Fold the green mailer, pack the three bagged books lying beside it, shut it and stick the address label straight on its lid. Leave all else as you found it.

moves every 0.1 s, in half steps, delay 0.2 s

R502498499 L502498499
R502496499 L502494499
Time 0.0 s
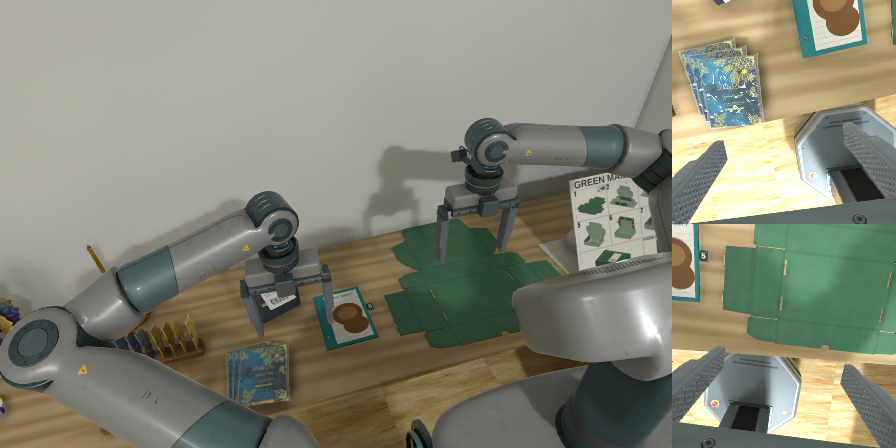C537 R562648413500600500598500518128e645596409 L466655377500600500598500518128e398603329

R502486499e498490501 L502486499e501488502
R502472499e500476502 L502472499e501474502
R503456497e500460502 L502456499e501458502
R503444497e498450501 L503442497e501450504
R503432497e498442500 L503430497e501442504
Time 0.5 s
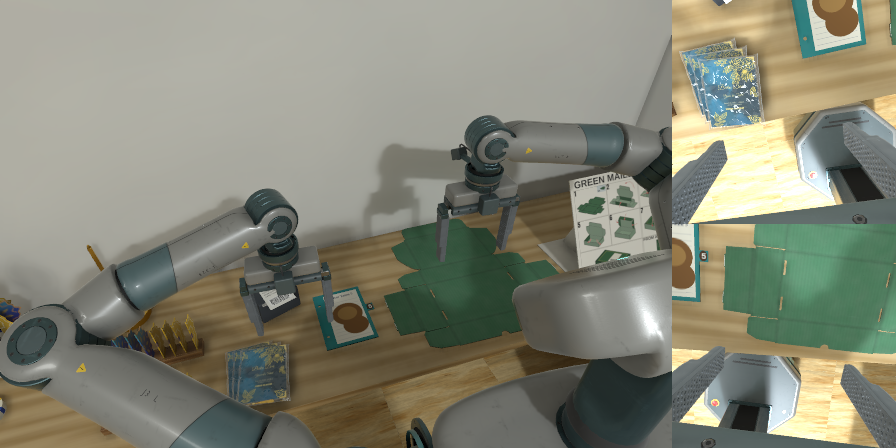C537 R562644414500600500598500518128e645592409 L466652377500600500598500518128e398599329

R500434498e498442500 L500434498e501442502
R500438498e498446501 L500440498e501446502
R500446498e498450501 L500446498e501448504
R502446499e500448502 L502444499e501448504
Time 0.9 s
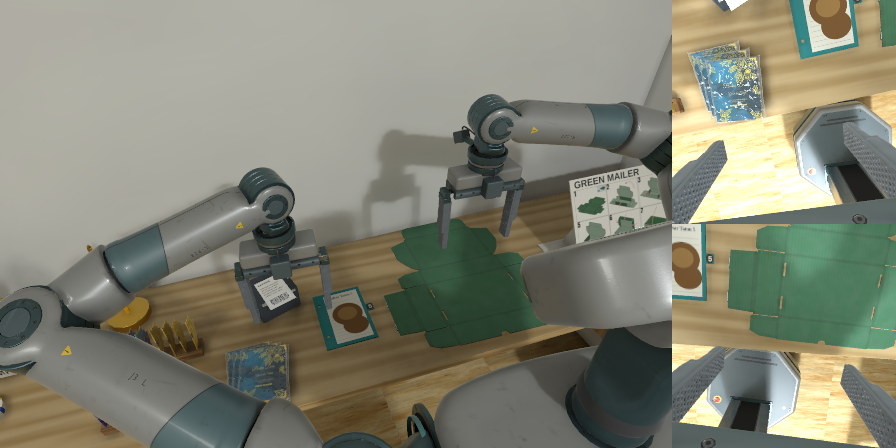C537 R562634413500600500598500518128e645582409 L466642377500600500598500518128e398589329

R502442499e500446502 L502440499e501444504
R502442499e500446502 L502440499e501442502
R502440499e498446501 L503440497e501442502
R502444499e498448501 L503444497e501446502
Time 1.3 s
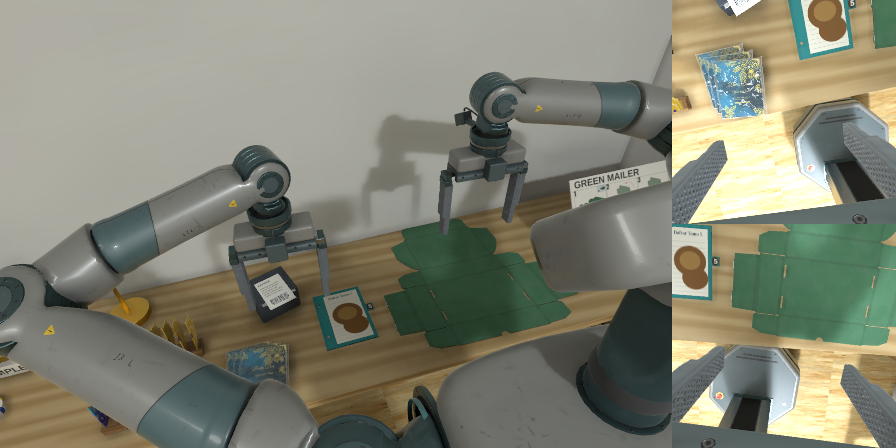C537 R562624413500600500598500518128e645573409 L466631377500600500598500518128e398580329

R502444499e498448501 L502446499e501448504
R500446498e500448502 L502446499e501448504
R500444498e500446502 L502444499e501446504
R503448497e500448502 L502446499e501446502
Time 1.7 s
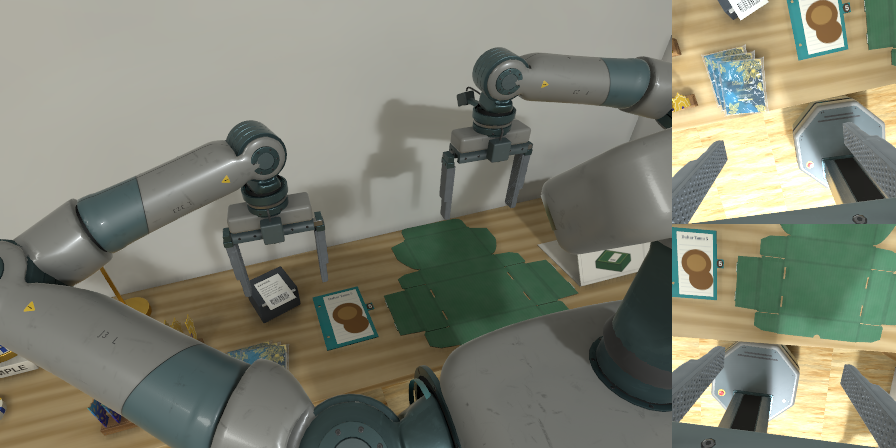C537 R562616414500600500598500518128e645563409 L466624377500600500598500518128e398570329

R503456497e501454502 L500456498e500452502
R503472497 L500470498e500468502
hold
hold
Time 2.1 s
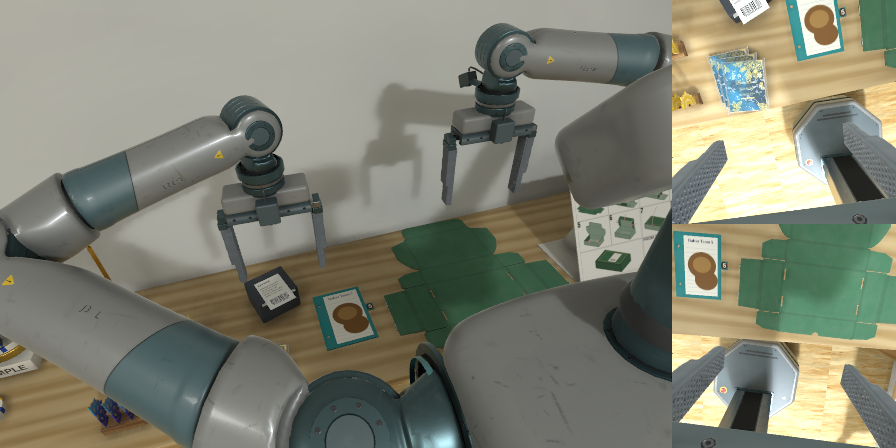C537 R562608413500600500598500518128e645555409 L466615377500600500598500518128e398562329

R502496499 L502496499
hold
hold
hold
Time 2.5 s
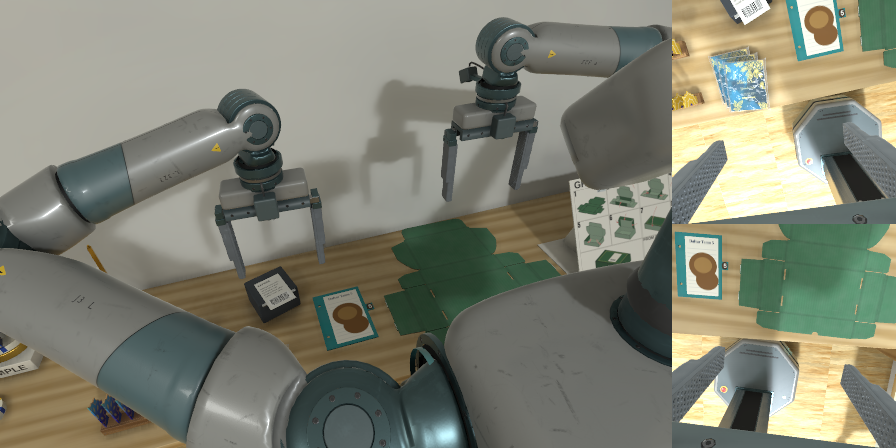C537 R562607414500600500598500518128e645555409 L466614377500600500598500518128e398562329

hold
B499493501
B498479503
B496463505
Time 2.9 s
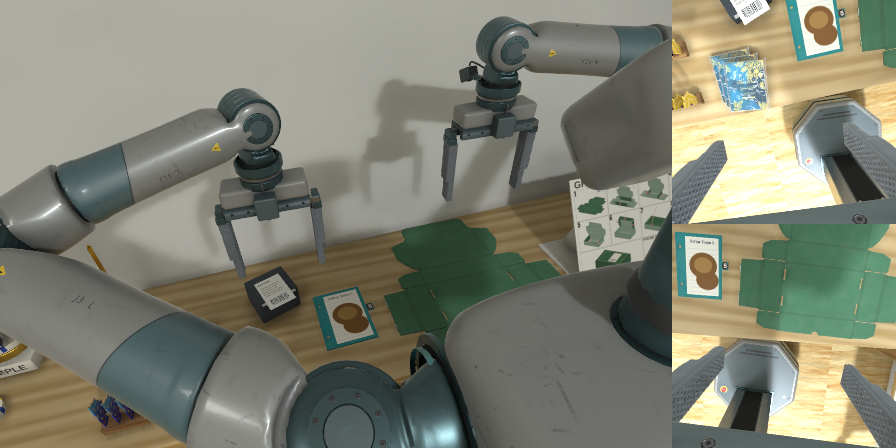C537 R562607413500600500598500518128e646555409 L466615377500600500598500518128e399562329

B495451507
B494445507
B494443508
B494448507
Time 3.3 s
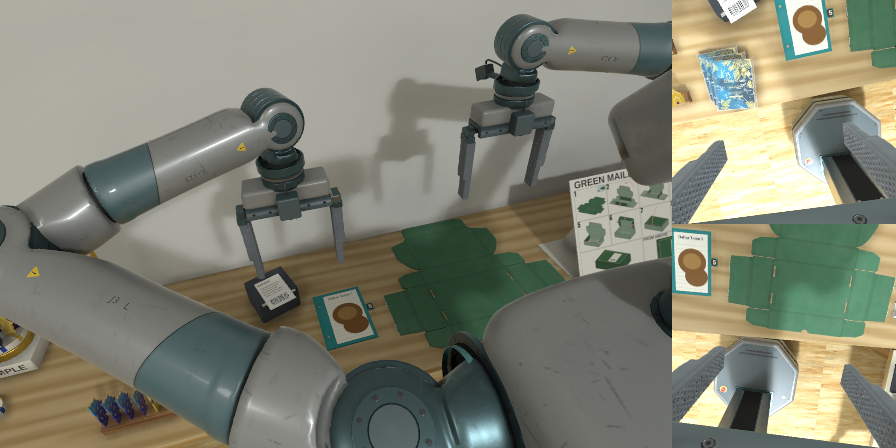C537 R576607415500600500598500519128e664555412 L482614377500600500598500520128e417561328

B495458506
B497472504
B499487502
hold
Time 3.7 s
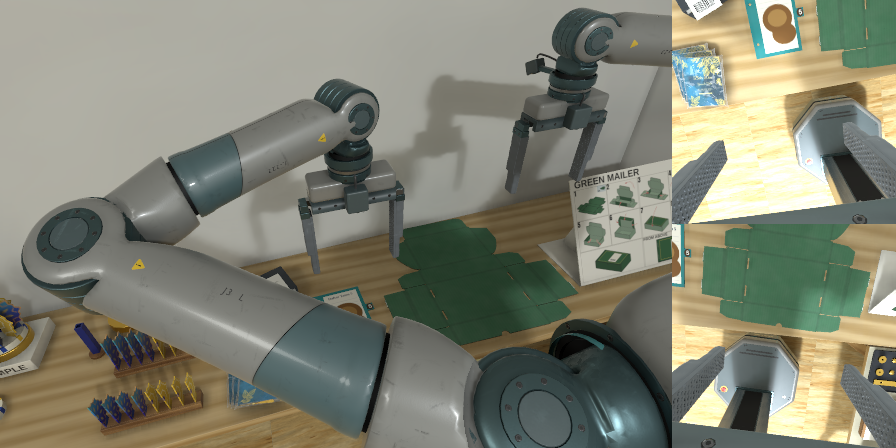C537 R596607417499600500598501521128e679555415 L502614377500600500598500521128e435562326

hold
hold
hold
hold
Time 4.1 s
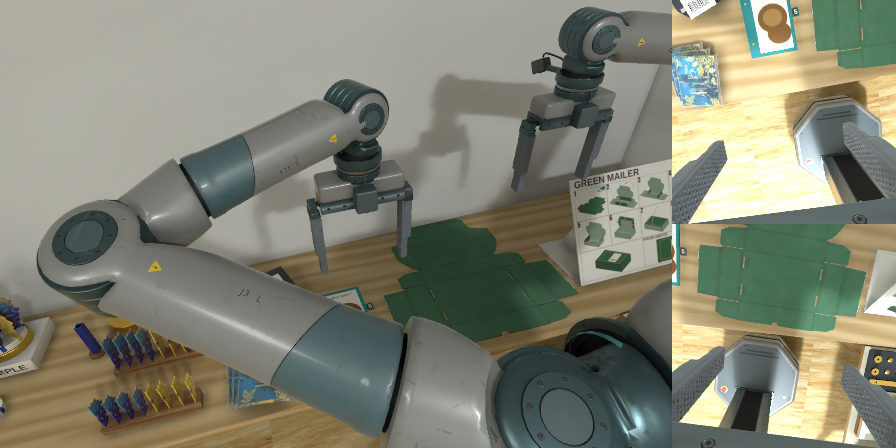C537 R595607417500600500598500522128e679555416 L501615377500600500598500522128e435562326

hold
hold
hold
hold
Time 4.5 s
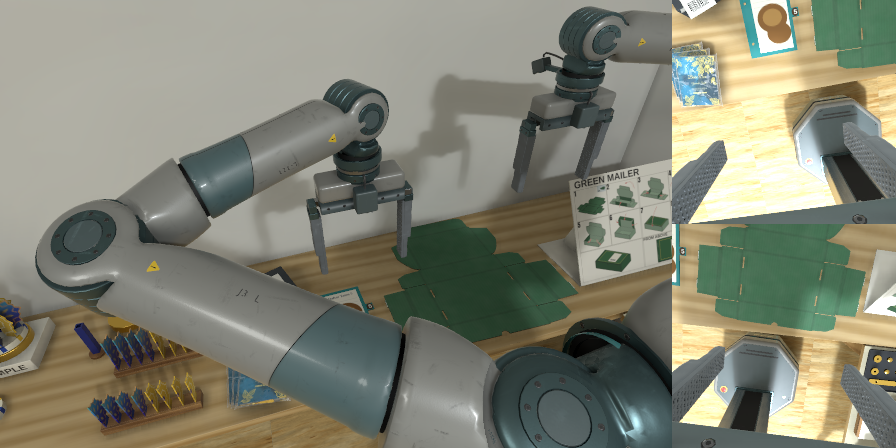C537 R596607417500600500598500521128e679555415 L502614377500600500598500522128e435562326

L503498497
L511500497499498498500
L522504496496494493500
L533508495491488487500
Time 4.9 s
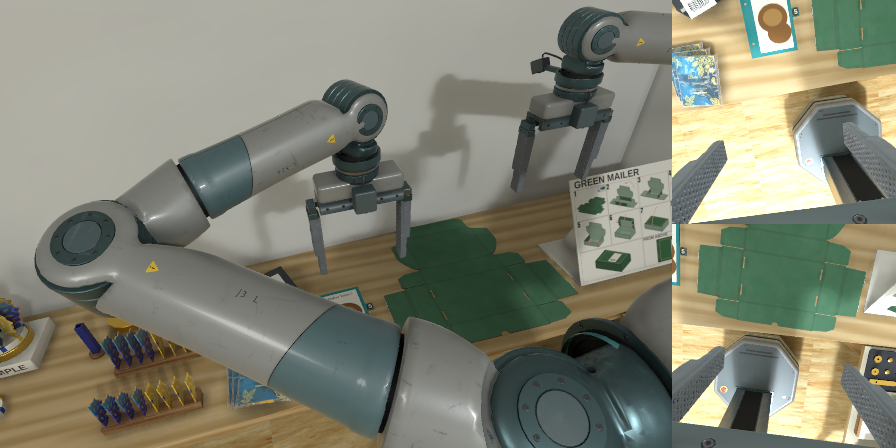C537 R596607417500600500598500522128e679555415 L502614377500600500598500522128e435562326

L542512493488482484500e506504516
L552514492485478481500e505504518
L565516492480472475500e510504524
L578514492475466472500e507508525
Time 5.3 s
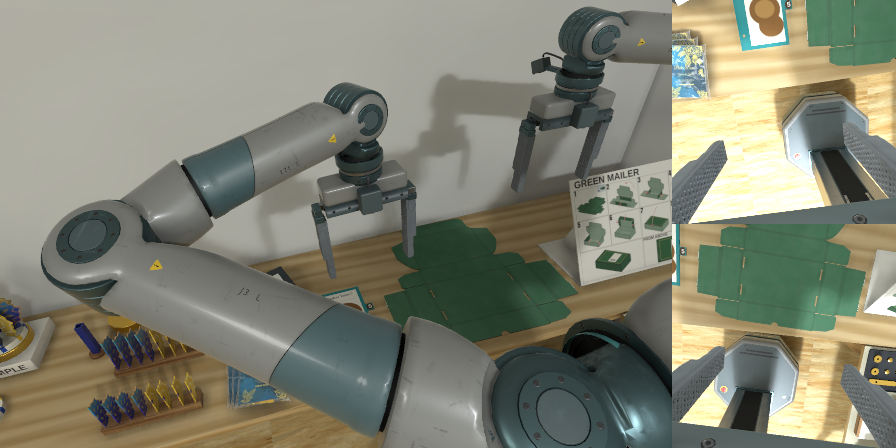C537 R596607417500600500598500522128e679555415 L507616376508600495596494529128e436562328

L588512492470458468500e510512530
L597510495464452466500e509514532
L604506500458446465500e511518534
L611500506453440463500e514520537
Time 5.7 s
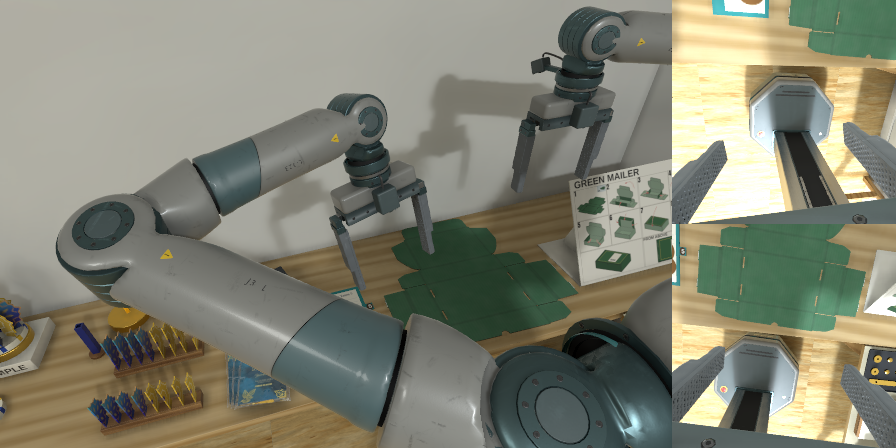C537 R596607417500600500598500522128e679554415 L522619375528594482583485553128e437564333

L615494513444432463500e517522541
L617488526437426465500e515524540
L617486541429420466500e517528542
L614486559420416468500e521530548
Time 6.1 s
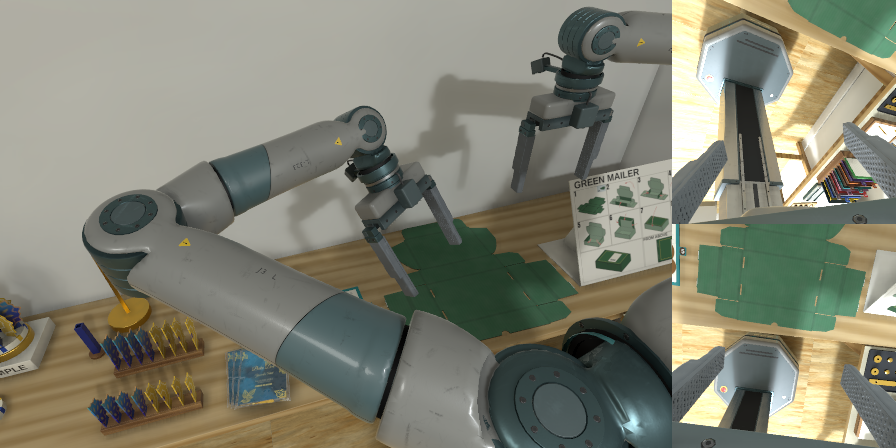C537 R596607417500600500598500522128e679555415 L540619377555578471555492583128e440566339

L608488580413410470500e523534549
L597494602406406472500e521536544
L585506623399402474500e522540544
L569522641390400476500e524542545
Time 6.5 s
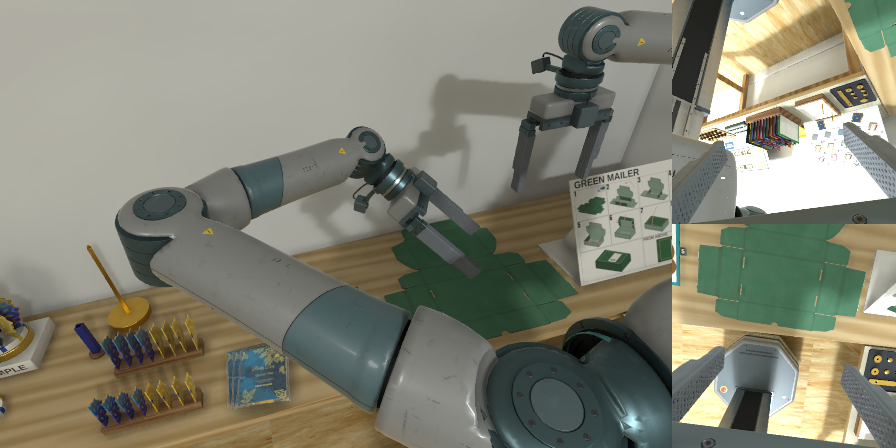C537 R596607417500600500598500522128e679554415 L557617387578556472516525595128e444571347

L552544657385398479500e526548545
L531568670381394479500e530550546
Re498502501 L511592681379392479500e533548545
L494608682379390479500
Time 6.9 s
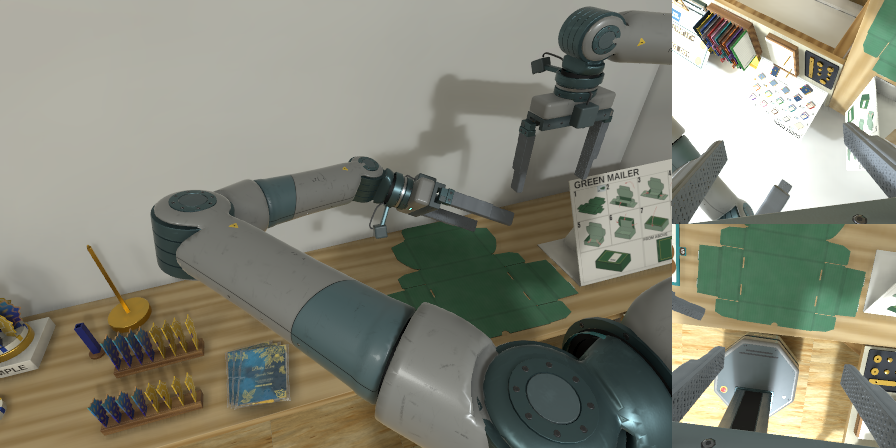C537 R596607417500600500598500522128e679554415 L568622410594533495475578557128e448578355

L482612674385392479500
L478600660397396480500
L479584642411400482500
L480568623422406483500
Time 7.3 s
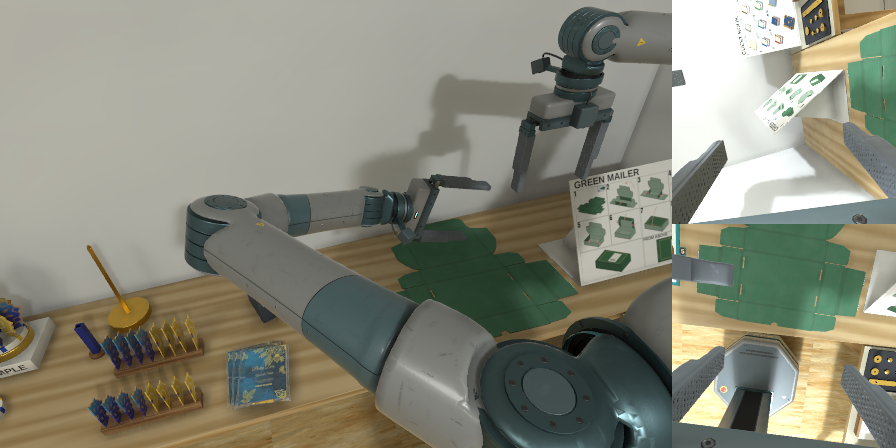C537 R596607417500600500598500522128e679554415 L568639440590531531476594476128e455584363

L478560602429412487500
L474560582431416488500e550498548
L470564560432418490500e550500544
L466572538432418490500e550508542
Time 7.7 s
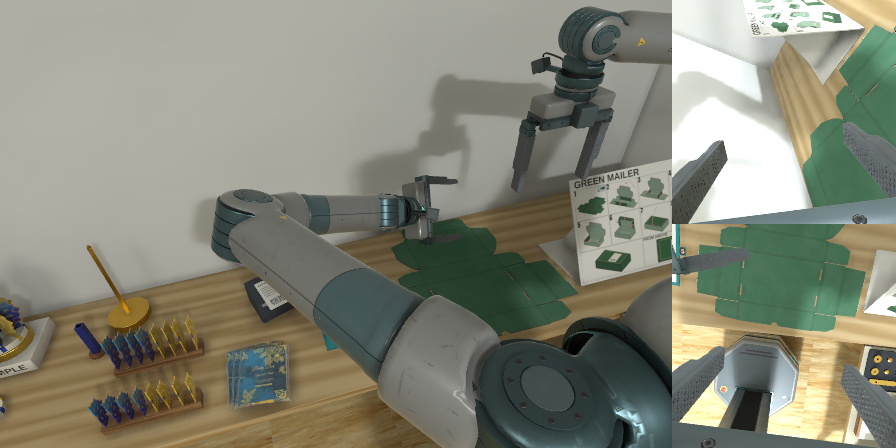C537 R596607417500600500598500522128e679554415 L563652463566547558515569429128e462584371

L463574518433420493500e549508539
L460572503435422493500e549510538
Re498502501 L460566488437424494500e545512532
L459560477440424493500e542516529
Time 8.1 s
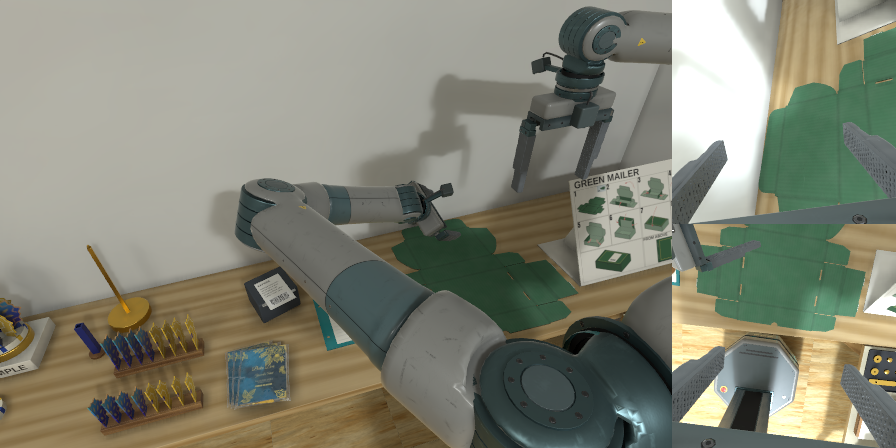C537 R596607417500600500598500522128e679554415 L558663468544565562549540423128e469586377

L457556471442426493500e535522523
L456550466446426492500e532526520
L457542462448428493500e528528517
L461536457452432492500e523532513
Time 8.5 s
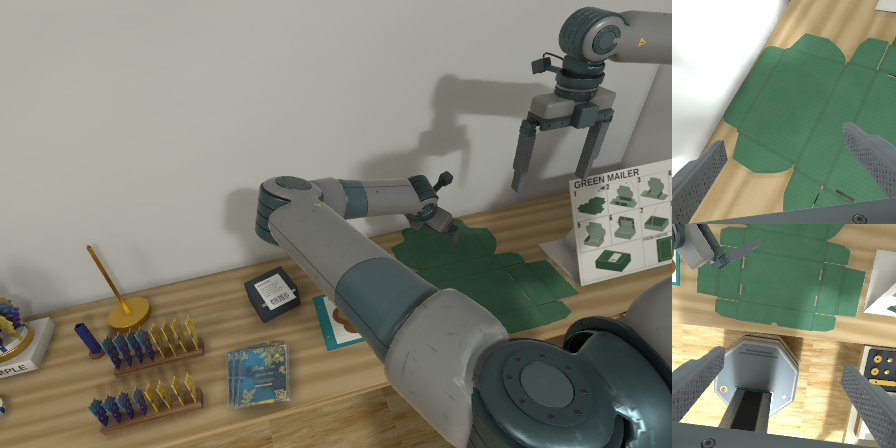C537 R596607417500600500598500522128e679554415 L550675465520586547584510446128e475589380

L465530454454436493500e520532510
L470524452458442494500e517534507
L477518451462448495500e520532510
L483514451465454498500e519532508
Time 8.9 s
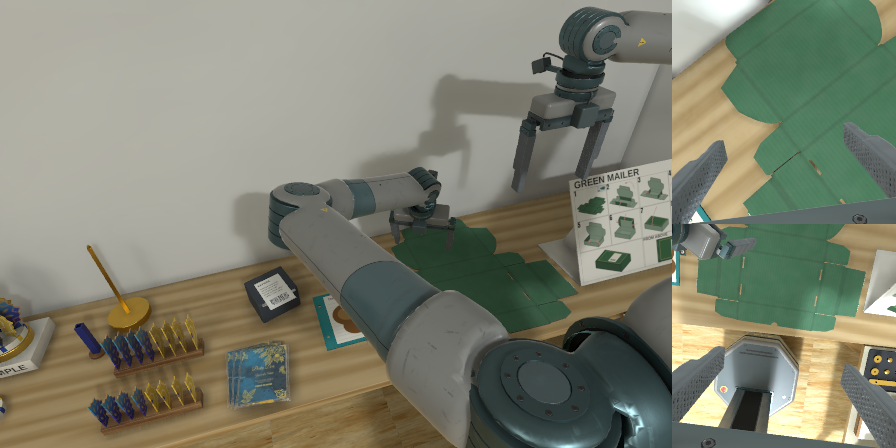C537 R596607417500600500598500522128e679554415 L544680458510595528598496482128e478593382

L489510453468460497500
L490508457471466498500
L492504462475472499500
L494502469481478501500e515520506
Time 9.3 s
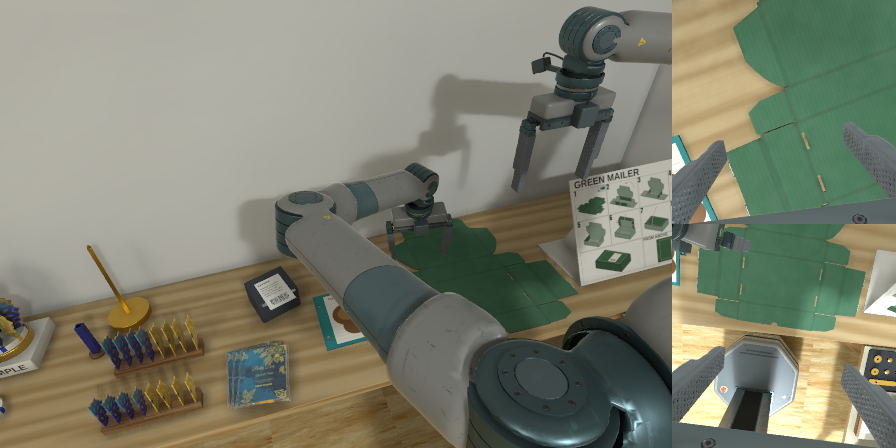C537 R596607417500600500598500522128e679554415 L541683450507599511599493508128e479597382

L499500475485484500500e510518503
L499500483490488499500
hold
hold
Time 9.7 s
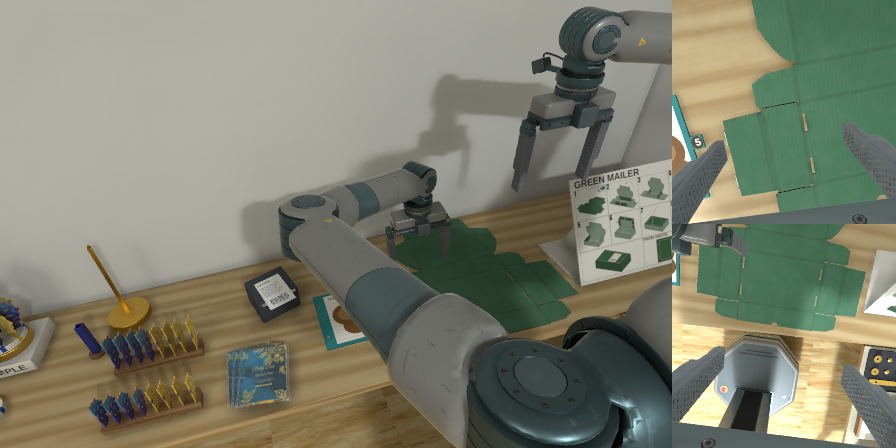C537 R596607417500600500598500522128e679554415 L540683446506600503598494519128e480600382

hold
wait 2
L501496496
hold
hold
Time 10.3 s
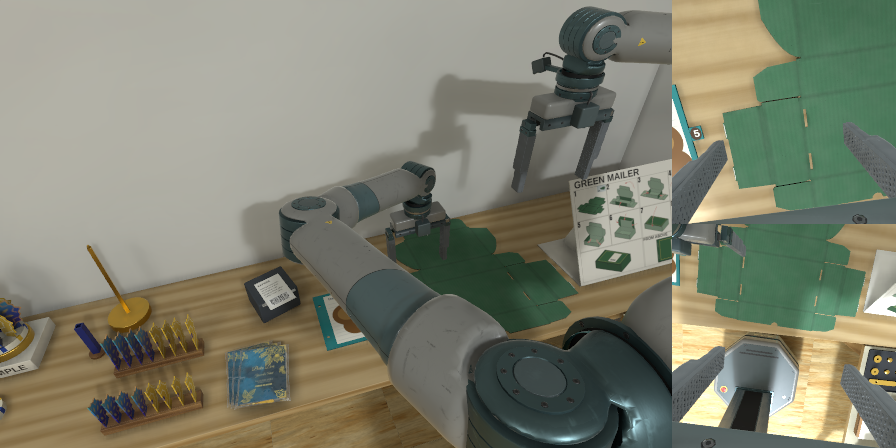C537 R596607417500600500598500522128e679554415 L540683446506600501598494521128e480600382

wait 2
R499500496
R497502491496504501500
R493504481493508504500
R487506473486512506500
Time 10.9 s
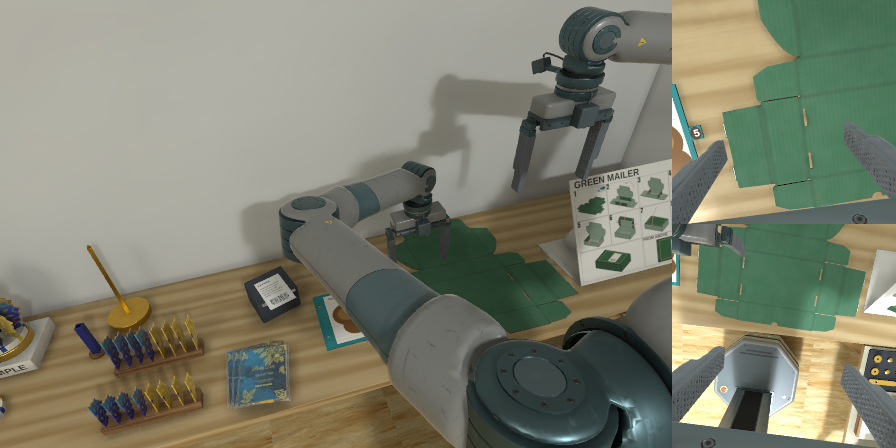C537 R596607417500600499598500521128e679554415 L541683446506600501598494521128e480600382

R482508463481516509500e503514503
R476510455476520510500e503514503
R472512446470526510500e505516504
R466508438465532513500e503522505
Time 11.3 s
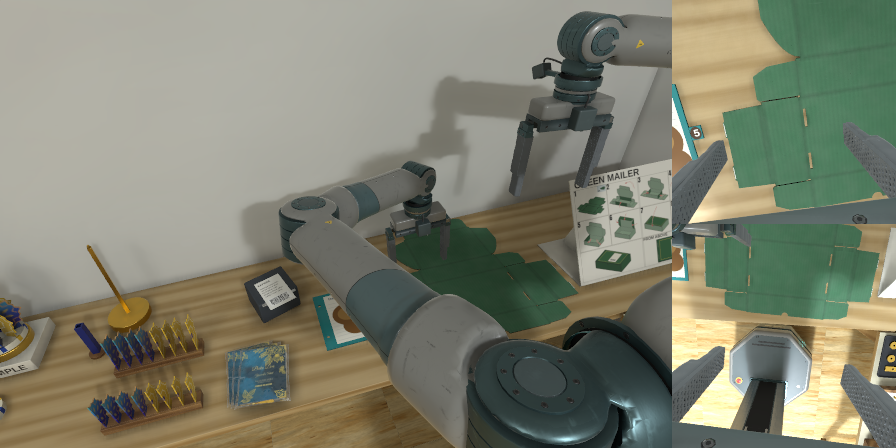C537 R593609412495599490599506512128e680556416 L541683446506600501598494521128e480600382

R460504430457538512500e505526506
R456498424451544511500e509528505
R450490421445548509500e509530505
R446480422439554507500e509534505
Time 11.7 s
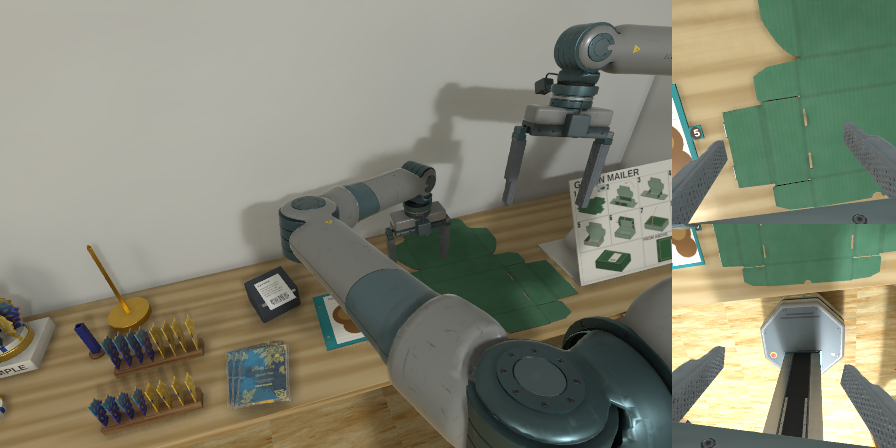C537 R587610401485594469599513489128e681559416 L540683446506600501598494521128e480600382

R440470422432558505500e511538505
R436458427423564500500e509538505
R431444438416568496500e513542504
R426434453409570490500e513544504
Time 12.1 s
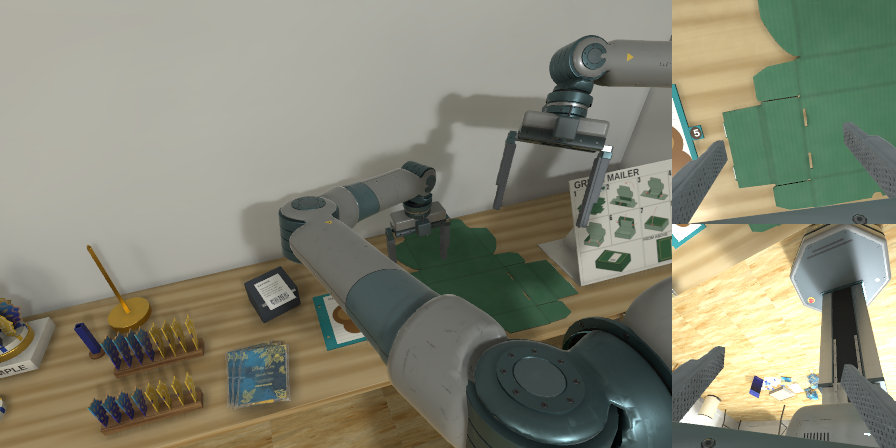C537 R576605387466574442587501450128e683564417 L540683446506600501598494521128e480599382

R420424474402574486500e512546503
R415418500394576483500e514546502
R409418534391580482500e519546499
R408428571387582479500e519550499
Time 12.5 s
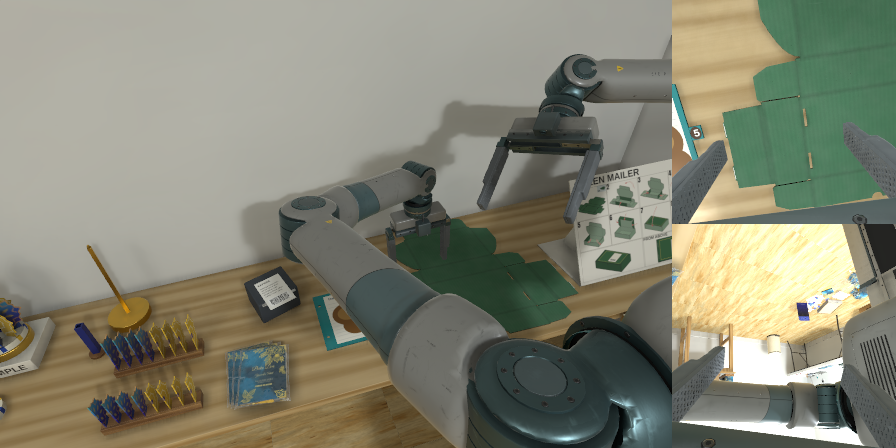C537 R564594382445545429562465430128e685570417 L540683446506600501598494521128e480599382

R414444608387582479500e520544497
R423466640386582477500
R436492667386584477500
R453522686383584474500
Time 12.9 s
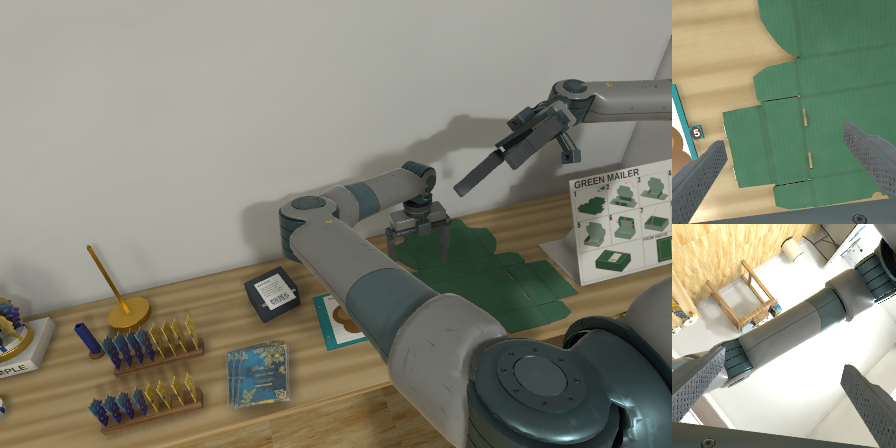C537 R548584401415508448520413455128e688576417 L541683446506600501598494521128e480600382

R473554698383584474500e521542494 Le504502501
R496588705381584473500e521538494
R521622704379586473500e521538492
R545656693381586471500 L499498496
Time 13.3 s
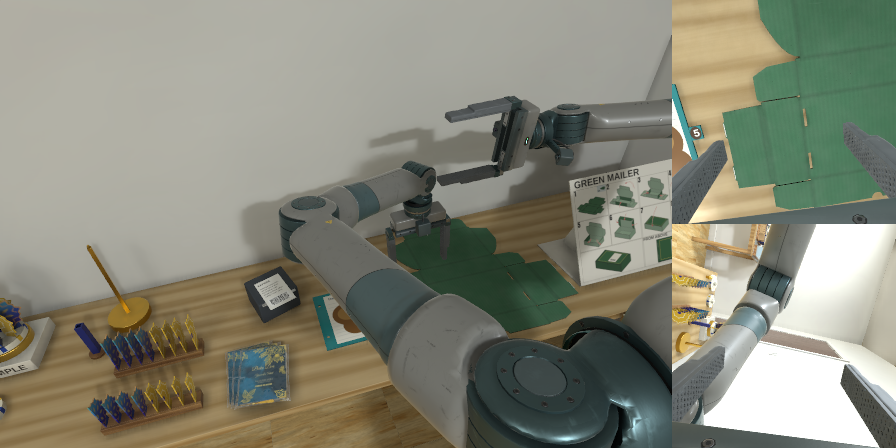C537 R544593434400501491497402519128e691583416 L541683446506600501598494521128e480599382

R568676672390586472500
R584690648403584469500
R590686620420578468500e501532498
R585676594438568463500e486530504
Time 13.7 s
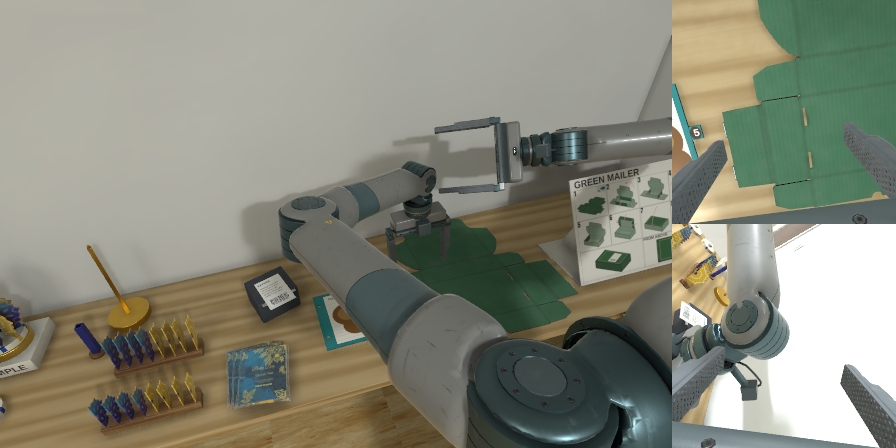C537 R552618460406521527504428569128e695588414 L541683445506600501598494521128e480600382

R574660566451558461500e477534508
R564646544460550459500e465530513
R561634526461548461500e461532513
R563622514458548465500e456530514
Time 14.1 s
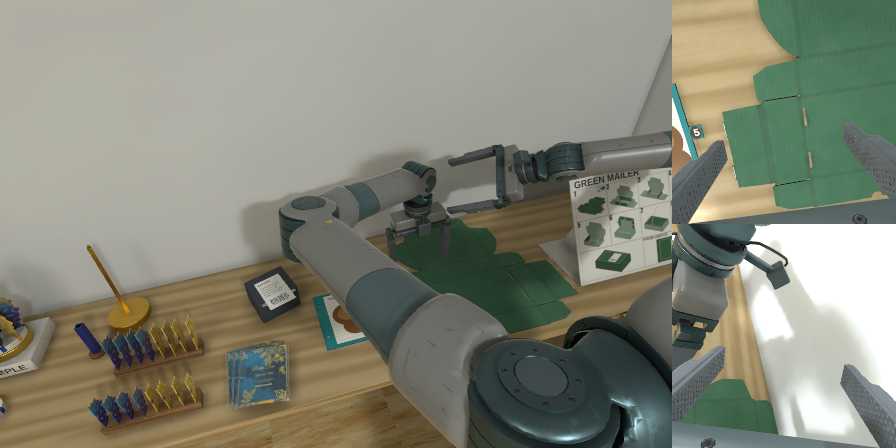C537 R565646474427551546520452585128e693594415 L541683445506600501598494521128e480600382

R570612504453552469500e459526513
R577598500449558475500e464524510
R582588491445564480500e464522510
R586576486444570484500
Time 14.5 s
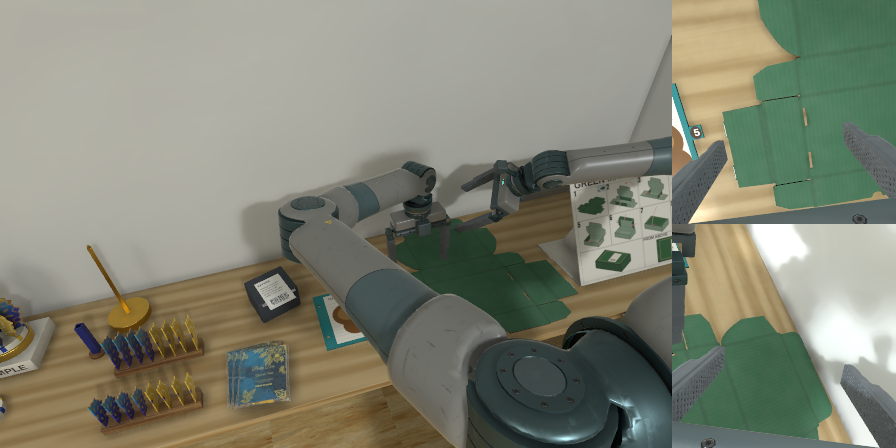C537 R577666476452574547538470587128e688598416 L541683445506600501598494521128e480599382

R582564476444572486500
R578550469446572486500
R571538463450568487500
R564528459456564487500
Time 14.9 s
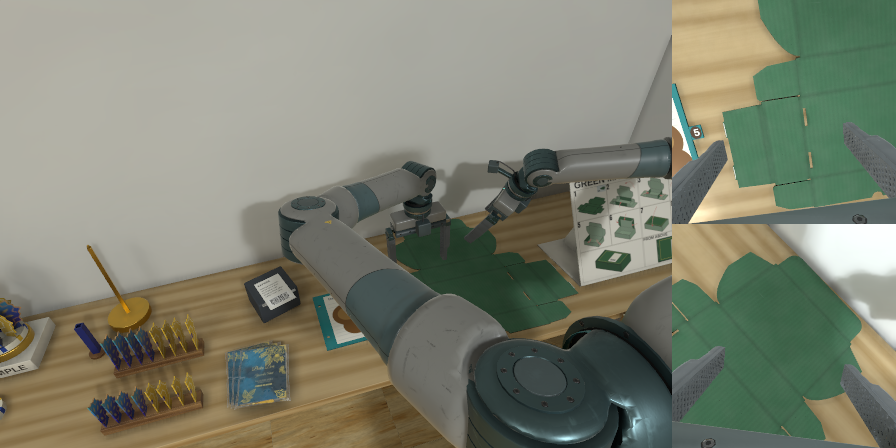C537 R591678473476591534570492571128e684601417 L541683445506600501598494521128e480599382

R555522456460556488500 L501498498
R546516457464550487500
R539510459468544488500
R532504463474536490500
